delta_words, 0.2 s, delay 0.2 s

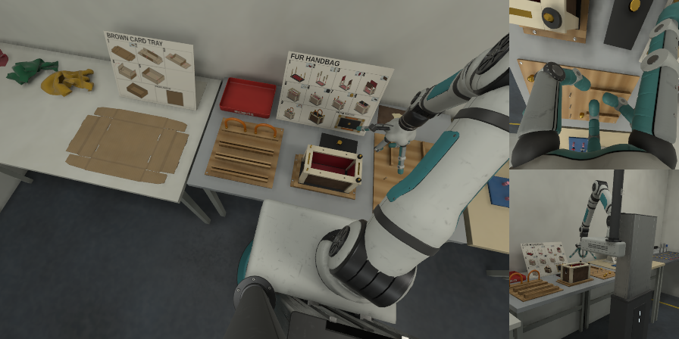R 502 793 437, 0 100 0, 84 0 53, 28, tips 0 -22 133, 109 -35 132, 13 18 133, -13 17 133, -111 -36 131. Base. Camera 938, 0 92 39, 100 0 0

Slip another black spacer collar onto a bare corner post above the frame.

R right 95 down 43 away 40 ccw 5 open 1t500500500i504499496m500500500r500500500l498499498
